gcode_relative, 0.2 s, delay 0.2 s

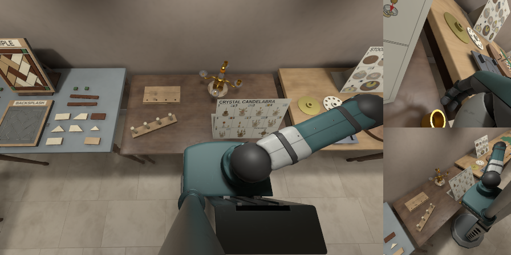R 251 -440 51, -12 -7 -99, 55 -84 0, 49, tips 15 14 124, 24 79 126, 7 79 125. Base. Head 0 69. Camera -4 173 988, 36 0 -93, 0 -100 0

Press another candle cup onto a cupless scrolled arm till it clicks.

G91 G1 X0.0 Y-0.1 Z-4.8 A0.0 B0.0 C0.0 S36.5
M100 (thumb) 0.1 2.2 0.0
M100 (index) 0.0 -3.3 0.0
M100 (middle) 0.0 -2.4 0.0
